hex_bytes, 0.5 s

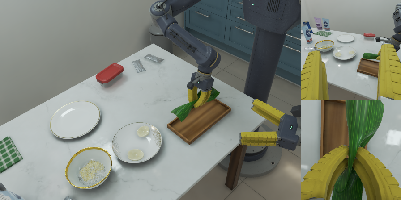R 126 890 878, -23 95 -20, -65 0 76, 4. L 241 653 558, -86 7 51, 50 -13 86, 110. Camera 986, -7 69 72, 100 10 0

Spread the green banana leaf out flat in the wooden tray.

723705A978017FC7F8F248007FF7FF800800800002
